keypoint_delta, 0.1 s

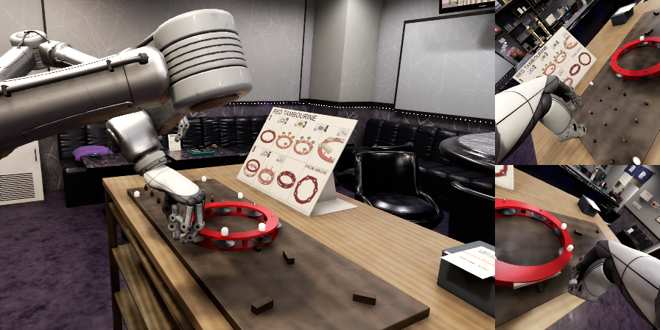R -117 319 694, 0 100 0, 95 0 -32, 6, tips 16 33 135, 26 57 135, 7 54 135, -11 45 62. L -230 183 1081, 0 100 0, -99 0 -11, 36, tips 14 -25 134, 26 -77 136, 7 -76 135, -11 -43 71. Camera 376, 1 24 97, 100 -3 0

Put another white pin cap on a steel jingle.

R509476506506499498494499502t500508498i499496498m500497499r500499501 L500500500495500500504500501t500501500r500500500
